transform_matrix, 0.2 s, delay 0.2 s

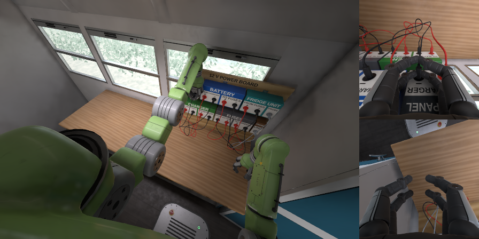R 411 -178 223, 1 0 -100, 24 97 0, 26, tips 19 -21 147, 18 21 147, -18 21 147, -18 -21 146. L 680 192 377, 5 0 -100, 3 100 0, 0, tips 18 2 144, 18 -6 146, -18 -11 145, -18 10 145. Base. Camera 97 31 860, 59 26 -76, 40 -92 0
right matrix: -0.971 0.240 0.011 0.411 0.240 0.971 -0.001 -0.178 -0.011 0.001 -1.000 0.223; gripper: 0.026; thumb: 0.019 -0.021 0.147; index: 0.018 0.021 0.147; middle: -0.018 0.021 0.147; ring: -0.018 -0.021 0.146
left matrix: -0.998 0.028 0.054 0.680 0.028 1.000 0.002 0.192 -0.054 0.004 -0.999 0.377; gripper: 0.000; thumb: 0.018 0.002 0.144; index: 0.018 -0.006 0.146; middle: -0.018 -0.011 0.145; ring: -0.018 0.010 0.145
base: 0.000 0.000 0.000

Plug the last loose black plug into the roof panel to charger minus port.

right matrix: -0.971 0.240 0.008 0.413 0.240 0.971 -0.002 -0.178 -0.008 0.000 -1.000 0.222
left matrix: -0.999 0.029 0.037 0.684 0.029 1.000 0.002 0.192 -0.037 0.003 -0.999 0.376; thumb: 0.018 -0.033 0.115; index: 0.018 0.043 0.097; middle: -0.018 0.041 0.099; ring: -0.018 -0.040 0.100
